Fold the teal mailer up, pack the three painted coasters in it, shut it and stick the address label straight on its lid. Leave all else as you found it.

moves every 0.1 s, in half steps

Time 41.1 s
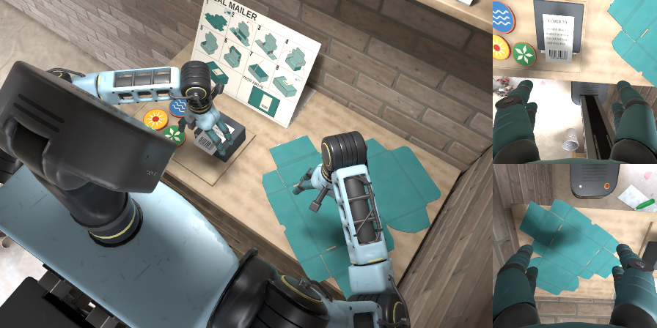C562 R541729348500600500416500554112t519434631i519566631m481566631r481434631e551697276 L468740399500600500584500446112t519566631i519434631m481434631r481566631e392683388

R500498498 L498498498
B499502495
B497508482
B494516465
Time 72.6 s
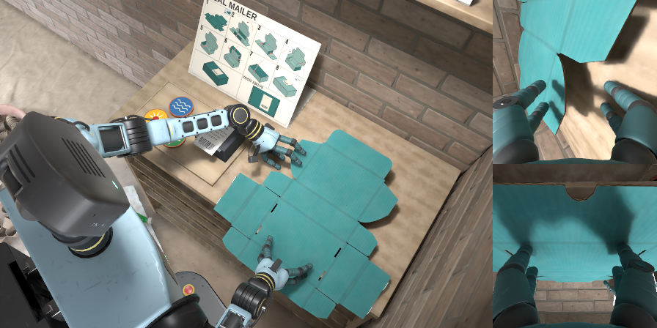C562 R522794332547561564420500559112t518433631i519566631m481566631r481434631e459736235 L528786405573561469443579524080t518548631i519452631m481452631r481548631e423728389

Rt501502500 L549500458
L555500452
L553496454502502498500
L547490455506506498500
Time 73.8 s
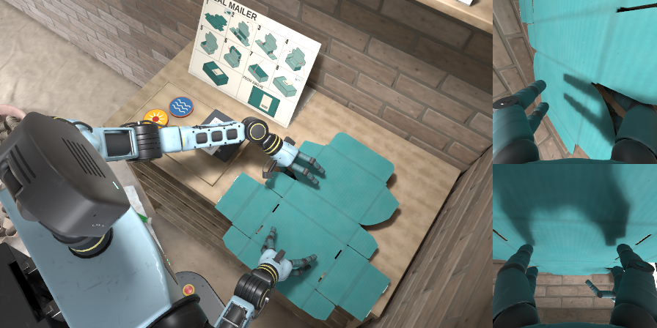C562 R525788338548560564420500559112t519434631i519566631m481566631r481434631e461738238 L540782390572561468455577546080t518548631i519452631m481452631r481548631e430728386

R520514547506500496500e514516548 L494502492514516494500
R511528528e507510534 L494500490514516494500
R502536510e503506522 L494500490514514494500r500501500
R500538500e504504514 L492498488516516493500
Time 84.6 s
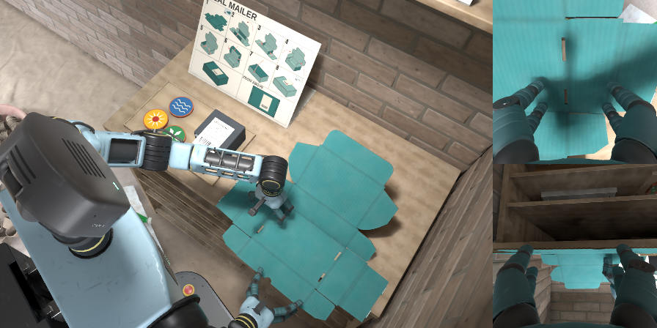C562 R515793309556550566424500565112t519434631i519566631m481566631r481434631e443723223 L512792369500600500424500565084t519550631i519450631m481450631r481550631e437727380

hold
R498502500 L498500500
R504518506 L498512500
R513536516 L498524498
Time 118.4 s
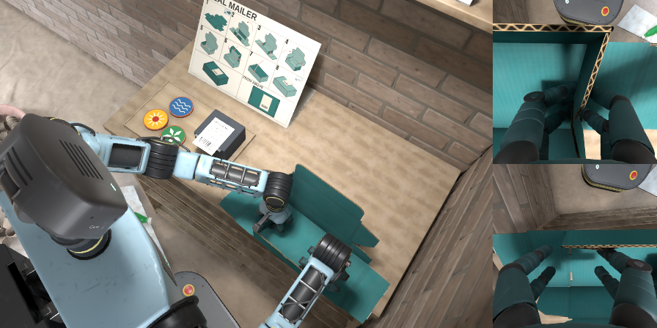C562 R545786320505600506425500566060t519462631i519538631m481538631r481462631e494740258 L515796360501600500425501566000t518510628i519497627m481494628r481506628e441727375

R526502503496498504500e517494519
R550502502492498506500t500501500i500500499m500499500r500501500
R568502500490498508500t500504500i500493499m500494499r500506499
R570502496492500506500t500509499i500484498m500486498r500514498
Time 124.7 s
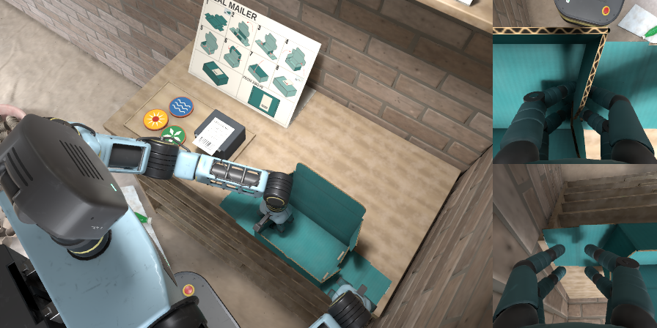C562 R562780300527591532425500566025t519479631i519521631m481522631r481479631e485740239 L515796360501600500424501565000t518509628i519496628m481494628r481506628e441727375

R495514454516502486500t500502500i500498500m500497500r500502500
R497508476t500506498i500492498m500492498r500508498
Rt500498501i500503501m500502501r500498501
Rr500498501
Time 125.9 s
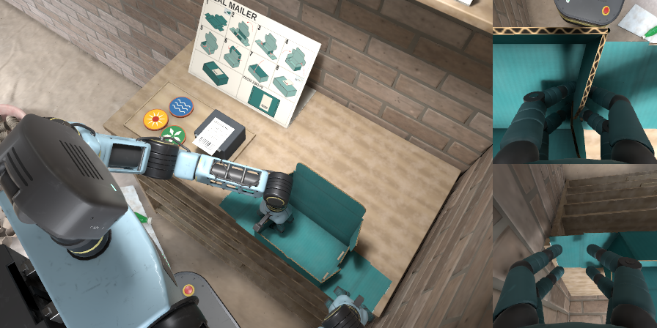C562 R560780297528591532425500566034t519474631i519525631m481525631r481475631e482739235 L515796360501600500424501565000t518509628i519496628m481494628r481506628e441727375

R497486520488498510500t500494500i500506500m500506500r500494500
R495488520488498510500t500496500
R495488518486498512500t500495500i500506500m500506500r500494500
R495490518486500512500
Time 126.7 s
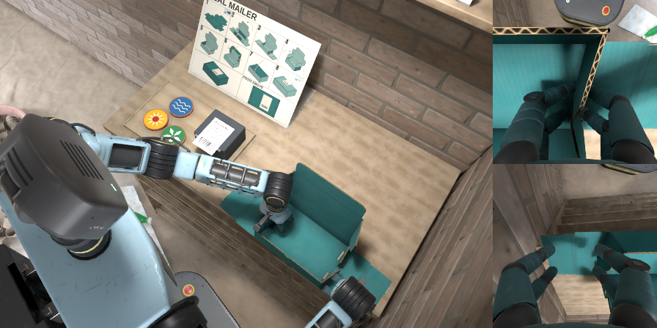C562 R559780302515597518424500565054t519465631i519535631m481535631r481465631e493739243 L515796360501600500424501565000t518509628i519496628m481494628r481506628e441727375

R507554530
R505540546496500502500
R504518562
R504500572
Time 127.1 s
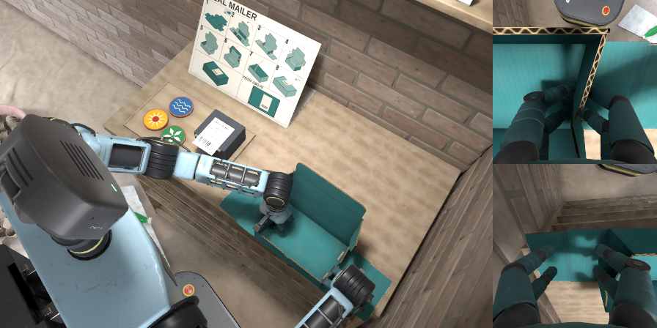C562 R560787310514598516424500565054t519465631i519535631m481535631r481465631e495740250 L515796360501600500424501565000t518509628i519496628m481494628r481506628e441727375

R498492574
R484492571
R464494555
R447496538
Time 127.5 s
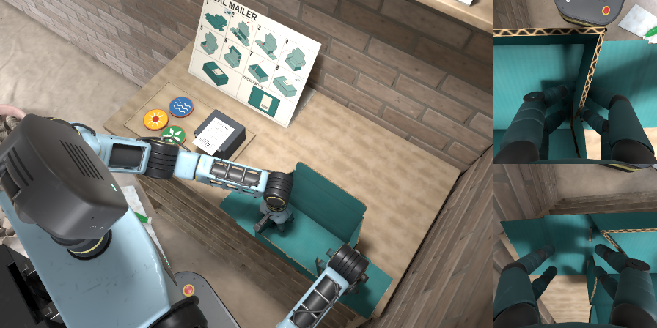C562 R557785320514598516423500564054t519465631i519535631m481535631r481465631e497740257 L515796360501600500424501565000t518509628i519496628m481494628r481506628e441727375

R435498518
R428502496e447512480
R438502488
R462502489i500501500
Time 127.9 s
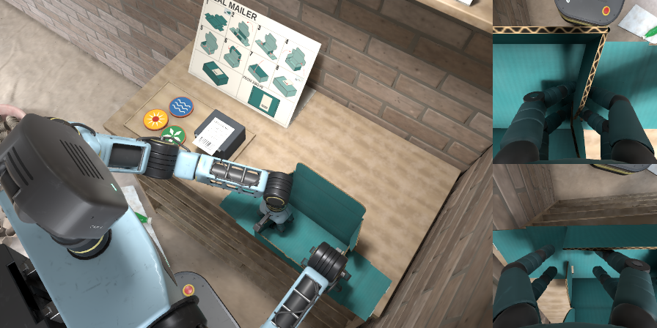C562 R546785320514598516424500565053t519465631i519534631m481535631r481465631e490741255 L515796360501600500424501565000t518509628i519496628m481493628r481506628e441727375

R484498497t500501500i500499500m500499500r500501500
R496490502i500501500
R504478506500500500500t500503500i500496500m500496500r500504500
R508466512502500498500t500509499i500486498m500485498r500515498
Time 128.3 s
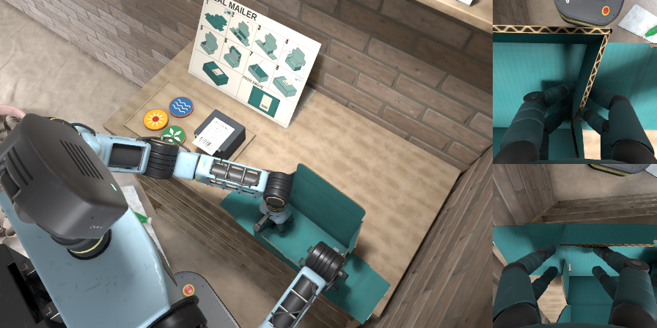C562 R545783320514598516424500565049t519467631i519532631m481533631r481467631e489742254 L515796360501600500424501566000t518509628i519496628m481494628r481506628e441727375

R516458511504500498500t500516497i500475494m500475494r500525494
R524456509504500496500t500525492i500464486m500464486r500536486
R544466489504500496500t500518495i500476491m500475491r500525491
R571486460504500496500t500492503i500515504m500514504r500486504
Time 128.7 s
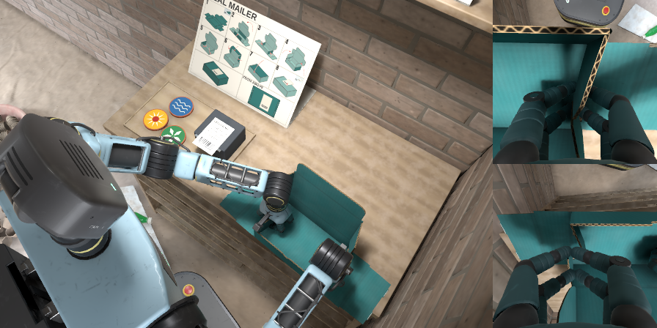C562 R550776320516597519424500565000t519489626i519502622m481506624r481494624e492741255 L515796360501600500425501566000t518509628i519496628m481494628r481506628e441727375

R582504433508500494500t500487506i500522509m500519508r500481508
R579514417512500492500m500517506r500483506e504494446
R555520414516500487500t500499501i500506503m500505502r500495502e476496435
R529522419519500483500e452498429
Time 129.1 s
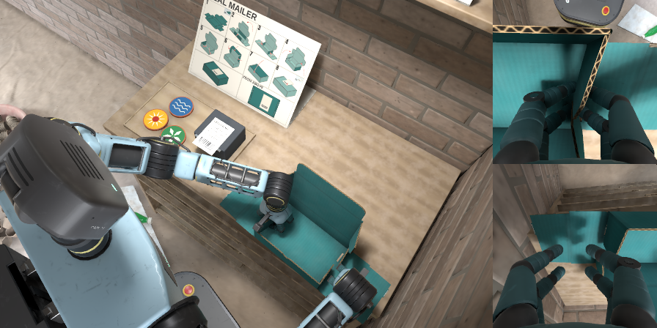C562 R562779307521594525424499565030t519477631i519523631m481523631r481477631e494740247 L515796360501600500424501566000t518509628i519496628m481494628r481506628e441727375

R508522426523500479500t500503499i500496499m500496499r500504499
R498522428523500477500t500511497i500484495m500484495r500516495
R494518442519500481500t500503499i500495499m500496499r500505499
R497512464512500488500t500510497i500484495m500485495r500515495
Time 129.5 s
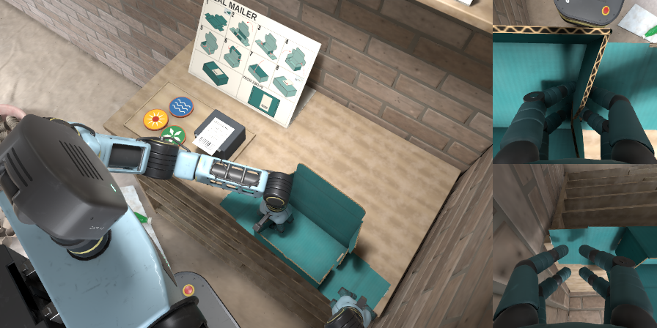C562 R562782296531588537424500565014t519484629i519513629m481514628r481486628e483739235 L515796360501600500424501566000t518509628i519496628m481494628r481506628e441727375

Rt500497502i500506503m500506503r500494503
R500502498m500506503
hold
Ri500505501
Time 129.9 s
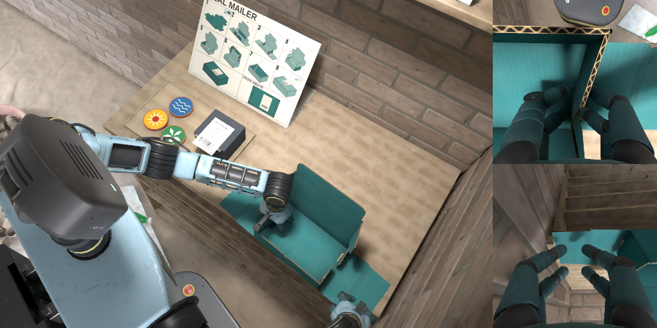C562 R562782295533586538424500565020t519481631i519518631m481518631r481482631e480738233 L515796360501600500424501566000t518509628i519496628m481494628r481506628e441727375

R498504500500500498500t500501500i500499500m500499500r500501500
R491520484506500486500i500499500m500499500r500501500
R481540469513500472500
R475556455517500461500t500505499i500493498m500493498r500507498
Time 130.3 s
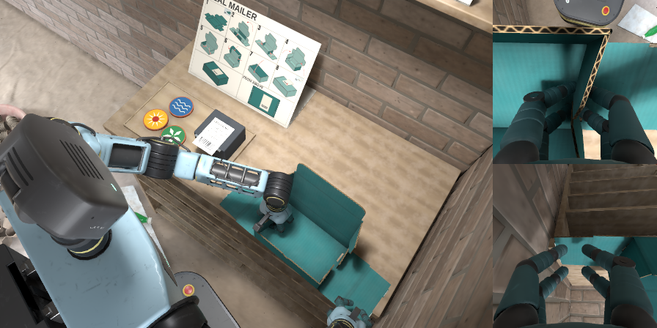C562 R561786292540581542424504565018t519483631i519517631m481517631r481482631e475737231 L515796360501600500424501566000t518509628i519496628m481494628r481506628e441727375

R472566453521500457500t500503500i500497500m500497500r500503500
R481580465523500459500t500506498i500491497m500491497r500509497
R493592478523500465500t500499501i500501501m500501501r500499501
R508588496521500473500t500503499i500496499m500496499r500504499
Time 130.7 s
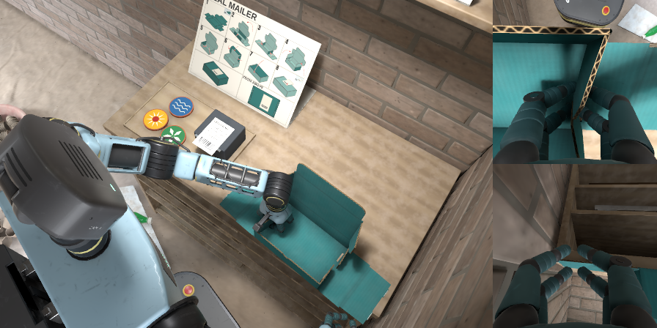C562 R559799287556565552425513565009t519486630i519512630m481512630r481488630e467733224 L515796360501600500424501566000t518509628i519496628m481494628r481506628e441727375

R518572509515500482500t500498501i500502501m500502501r500498501
R529548521t500500501i500502501m500502501r500498501
R535528533t500499501e543516529
R537514541e529524543
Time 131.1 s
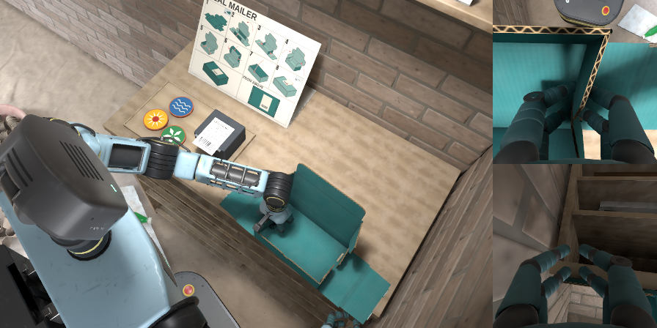C562 R564806291560558555426514566011t519486631i519513631m481514631r481486631e477733223 L515796360501600500424501566000t518509628i519496628m481494628r481506628e441727375

R535504545e519524545
R525474533500500500500e493518534
R515442520t500499500i500501500
R504418510500500502500m500501500
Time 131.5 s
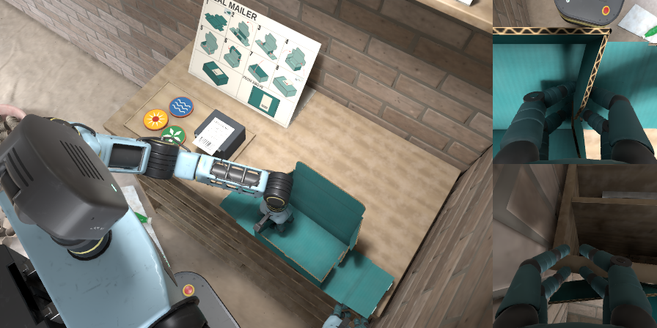C562 R567801295560558555426514566012t519486631i519514631m481514631r481486631e477736229 L515796360501600500424501565000t518509628i519496628m481494628r481507628e441727375

R498408508498498504500t500497500i500503500m500503500r500497500
R492408508496496510500m500504500e466500501
R488412508494494514500t500496500i500505500m500506500r500495500
R480424503495492518500m500506500
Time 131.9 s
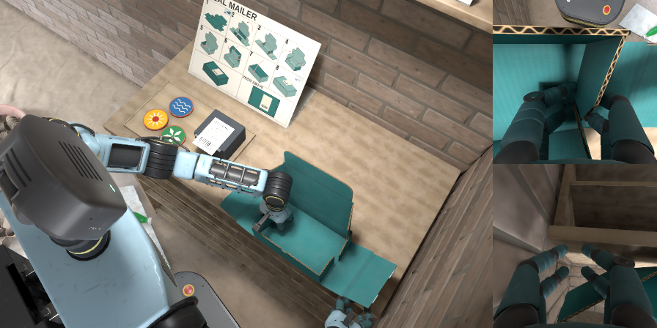C562 R566787296555562556423511563019t519482631i519518631m481517631r481482631e472736228 L515795360502600500424501565000t518510629i519497627m481495627r481507629e441727375

R476438499493490518500t500495500i500505500m500508500r500495500
R474448499493490518500i500504500m500508500r500496500
R478454501491488516500t500495500i500505500m500509500r500495500
R482460509488486512500t500496500i500504500m500508500r500496500
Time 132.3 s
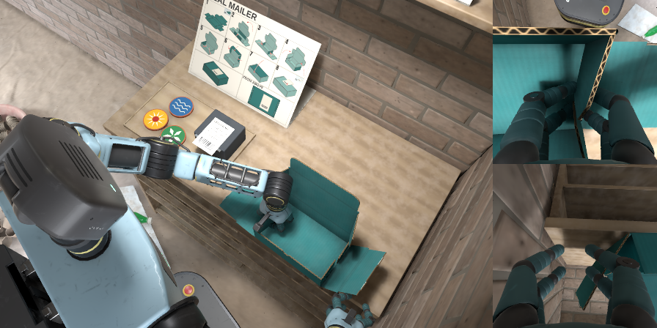C562 R561778295545570556419506558029t519477631i519523631m481525631r481478631e472734224 L515796360501600500424501565000t518509628i519497627m481494628r481507628e441727375

R488464514488486510500t500495500i500506500m500509500r500494500
R493466520488484508500t500496500m500508500e534500499
R495468524488484508500t500495500i500506500m500509500r500494500e540500503
R501472534490482506500t500496500e544502507
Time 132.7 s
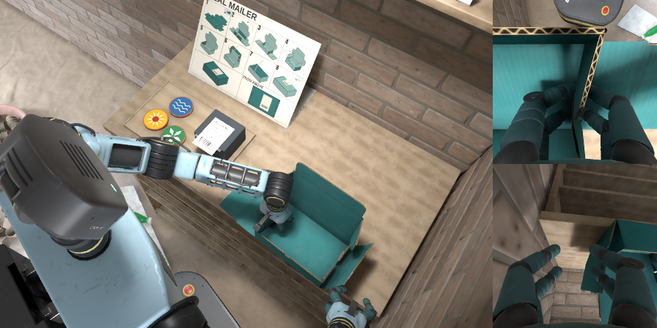C562 R560773298537575555414506550040t519472631i519528631m481533631r481472631e477733223 L515796360501600500424500565000t518509628i519496628m481494628r481507628e441727375

R505478542494482504500t500494500i500506500m500508500r500494500
R508482548498480502500
R510484550500480500500t500494500i500506500m500507500r500494500
R514486550504484500500
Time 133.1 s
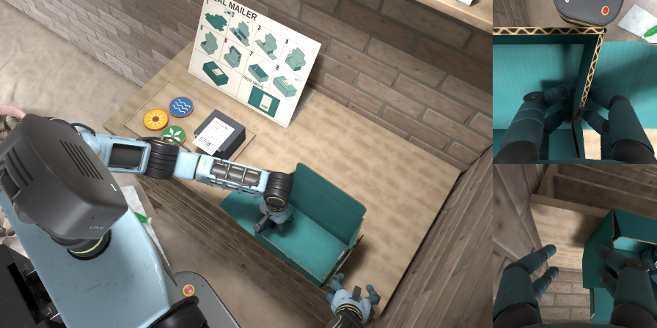C562 R561770306530576557409506540052t519466631i519534631m481539631r481466631e486734225 L515796360501600501424500565000t518509628i519496628m481494628r481507628e441727375

R518488551506490498500t500494500i500506500m500507500r500494500
R520492551510494496500
R520494551512500496500i500504500r500496500
R508494552516512503500
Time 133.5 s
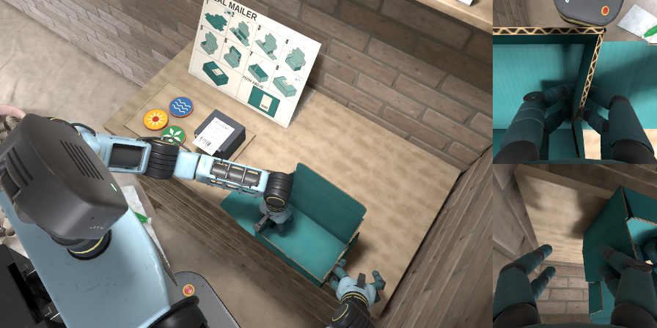C562 R564768314529573562407505538062t519461631i519539631m481543631r481462631e491735229 L515796360501600501424500565000t518509628i519496628m481494628r481507628e441727375

R492496554520524511500t500499500i500502500r500498500e476526549
R482494557523532517500m500501500e458528555
R476496557523534519500
R479500545516524513500
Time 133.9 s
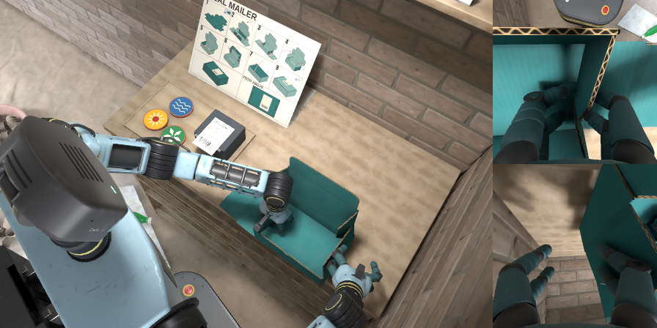C562 R563766321532567567415490551059t519460631i519536631m481542631r481460631e487738237 L515796360501600501424500565000t518510628i519497627m481495627r481508629e441727375

R485506532508516508500i500504500
Rm500501500
R495508516i500512500m500500501
Ri500515500m500499500
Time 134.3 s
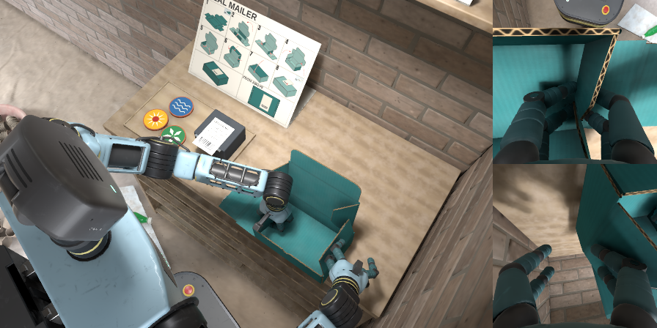C562 R562766324533566567417487554053t519460631i519529631m481543631r481460631e485740240 L515795360501600501424500565000t518510628i519497627m481495627r481508629e441727375

Ri500518500
Ri500521500m500498500
R494510512500506502500t500502500i500514500m500496500r500502500
R492516514500512510500i500515500
R491524518499516518500t500504500i500508501m500495500r500504500
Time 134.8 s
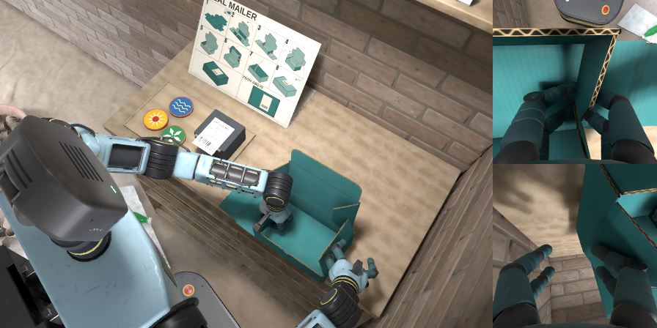C562 R562767324534567567418486555051t519461631i519528630m481540631r481461631e484740240 L515796360501600501424500565000t518509628i519497627m481495627r481508629e441727375

R491528520499520522500t500502500i500504501r500504500
R489528522503518524500t500506499i500499500m500490499r500510499
R485526522509518528500t500502500i500513502m500498500r500502500
R479528523513514530500i500520503
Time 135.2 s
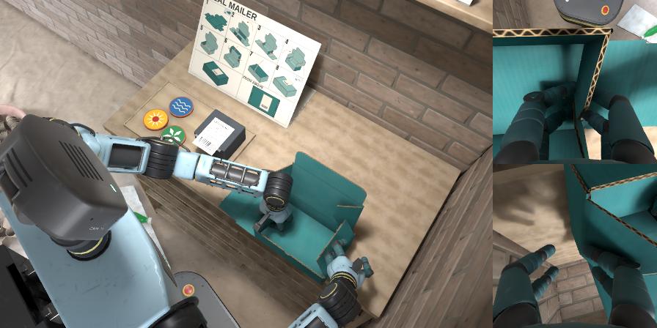C562 R560771326530570565426474562033t519466631i519515627m481533631r481468631e484741245 L515796360501600501424500565000t518509628i519497627m481495628r481508629e441727375

R475530523513512528500t500499500i500528504
R473536523503510524500i500534505m500501500
R479540519489508516500i500528502
R486536512482506511500i500518500
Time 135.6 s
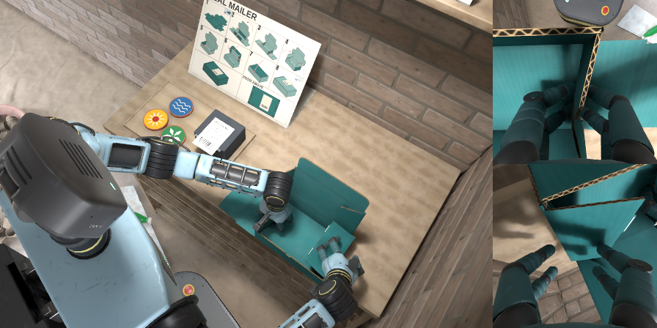C562 R556776329524572565434462565060t519465631i519541631m481535631r481466631e482742248 L515796360501600501424500565000t518509628i519496628m481494628r481507628e441727375

R492524508i500510500
Ri500503500
Ri500497500
Ri500493500
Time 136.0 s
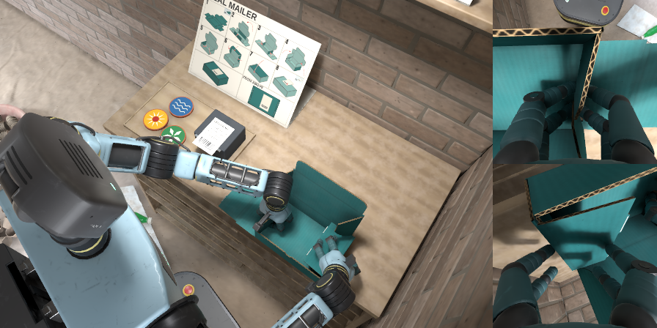C562 R555779330523576561436465568068t519465631i519550631m481535631r481466631e483742250 L515796360501600501424500565000t518509628i519496628m481494628r481507628e441727375

Ri500490500
Ri500489500
Ri500487500
Ri500486500
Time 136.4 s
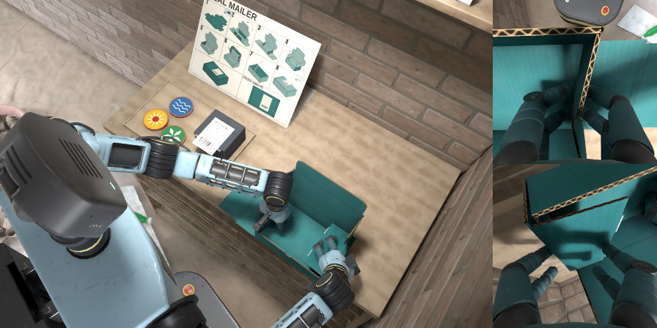C562 R555779330523576561436465568064t519465631i519545631m481535631r481466631e483742250 L515796360501600501424500565000t518509628i519496628m481494628r481507628e441727375

Rt500503500i500495501m500496500r500504500
Rt500509499i500490500m500489498r500511498
Rt500513498i500486499m500482496r500519496
Rt500510498i500487499m500486497r500515497
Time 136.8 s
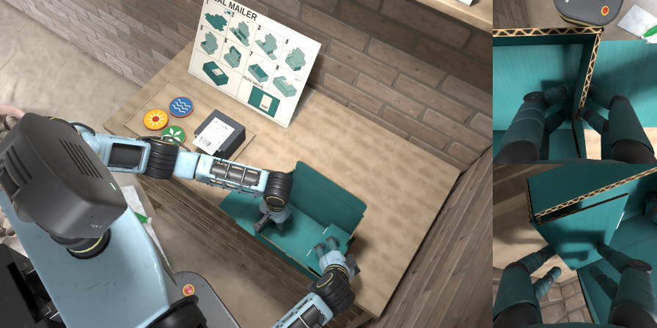C562 R555779330523576561436465568050t519470630i519536631m481526630r481474630e483742250 L515796360501600501424500565000t518509628i519496628m481494628r481507628e441727375

Rt500509499m500490499
Rt500508499r500504500
Rm500499501r500501501
R498502504498500500500t500506499i500498499m500502501r500498501
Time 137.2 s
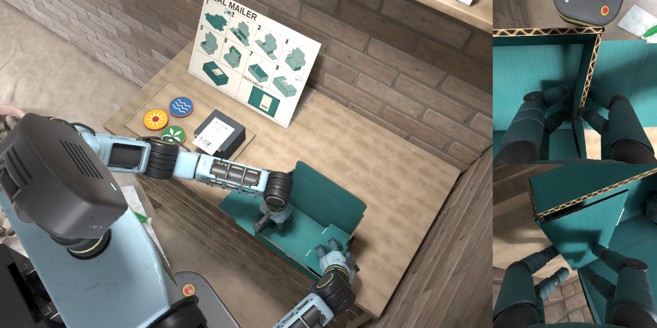C562 R556779330523576561436465568041t519473630i519531631m481517629r481483629e483742250 L515796360500600501424500565000t518509628i519496628m481494628r481507628e441727375

R498514508488496502500t500503500i500499500m500505502r500495502e509502516
R500528512476492503500t500500501m500509502r500491502
R500534514468492503500t500497501i500500501m500511502r500488502
R502538512464492503500t500499501i500498501m500507501r500492501
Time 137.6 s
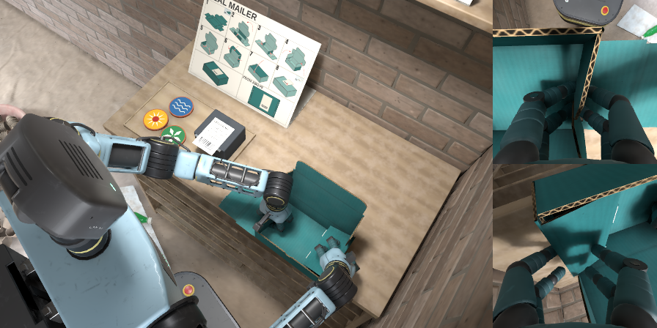C562 R556782331521582553434471570043t518471631i519530631m481524631r481476631e486742253 L515796360500600501424500565000t518509628i519496628m481494628r481507628e441727375

R502532508464492501500
R502530506462490499500t500501500i500499500m500499500r500501500
R502526504462486497500t500507498i500492498m500490498r500510498
R502524504460482497500
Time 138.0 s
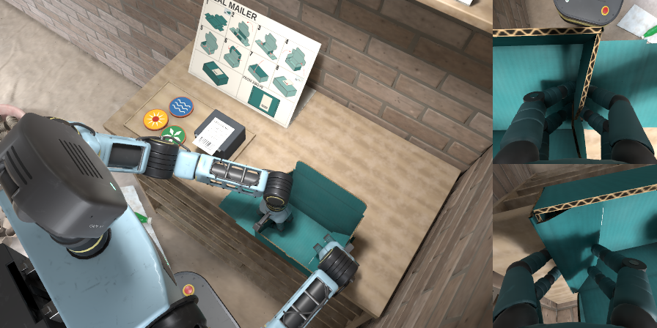C562 R556787332518592536430486570042t518472631i519530631m481526631r481474631e492741258 L515796360501600501424500565000t518509628i519496628m481494628r481507628e441727375

R502524502460482497500i500491498m500491498r500509498
R500524502458484497500t500505499i500491499m500494499r500507499
R498524502456488497500t500505499i500493499m500494499r500508498
R498522504456492495500t500505500m500494499r500509498
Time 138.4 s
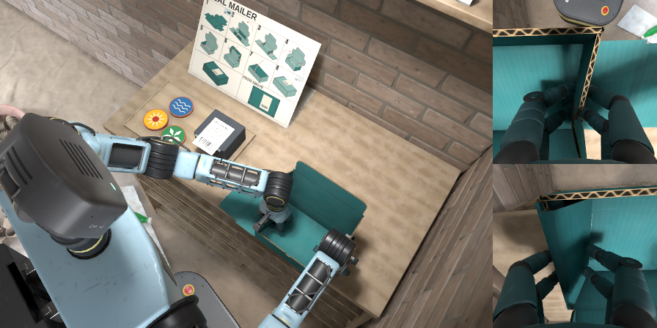C562 R556791331517597515424503565027t518477630i519521629m481518629r481479630e499739264 L515796360500600501424500565000t518509628i519496628m481494628r481507628e441727375

R500518504464496493500t500505499i500496499m500494498r500511497
R500512502472498491500i500496499m500494498r500513496
R500510500482500491500t500505499i500495499m500493498r500514496
R502510498486500490500t500505498i500493498m500492498r500516494
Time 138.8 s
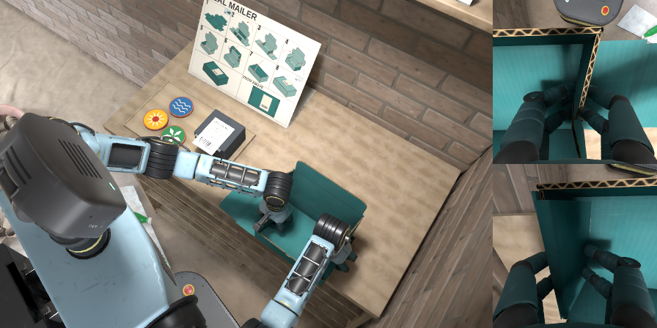C562 R556792331521598498423518561024t518479630i519520629m481516628r481479630e502737269 L515796360501600501424500565000t518509628i519496628m481494628r481507628e441727375

R504510498490500490500t500506498i500492498m500491498r500517494
R504510498490500490500t500507498i500491498m500490498r500519493
R506508496492500492500t500508497i500490497m500489497r500520492
R506508496492500490500i500489497m500489497r500521491
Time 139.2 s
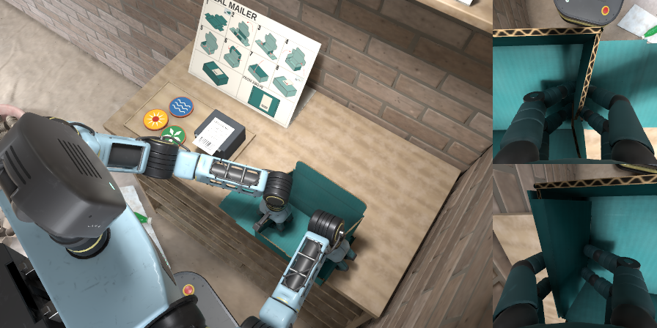C562 R556792331526596493424525561022t518480630i519519629m481515628r481480630e502737270 L515796360501600500424500565000t518509628i519496628m481494628r481507628e441727375

R506508496492500490500t500509497i500488496m500488496r500522490
R506508496492500490500i500487496m500486496r500523490
R508508496492500492500t500510497i500486496r500525489
R506506496t500510496i500485495m500485495r500526488
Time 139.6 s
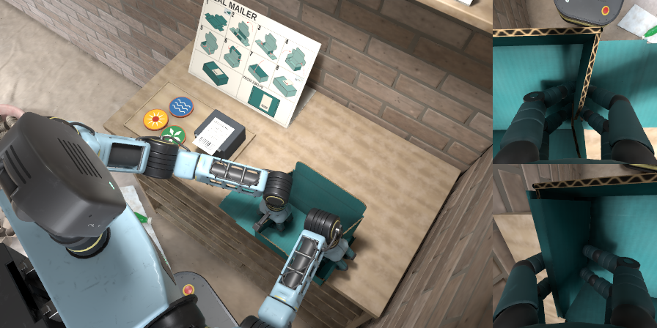C562 R556792331530595490426530560019t518482629i519517628m481513627r481482630e501737271 L515796360501600500424500565000t518509628i519496628m481494628r481507628e441727375

Rt500510496i500486495m500485495r500525487
Ri500487495r500524487
Rt500511497i500487496m500483494r500526486
Rt500512496i500486495m500482492r500527485
